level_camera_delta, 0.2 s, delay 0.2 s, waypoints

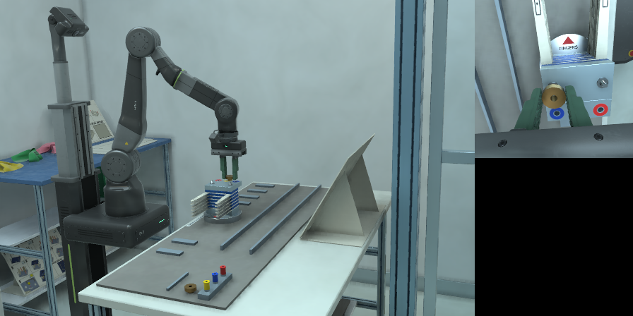R -44 423 1700, 0 100 0, -91 0 42, 29. Base. Camera 585, -1 21 98, 100 4 0

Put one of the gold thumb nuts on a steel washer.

R500512499500500500471 B500499501
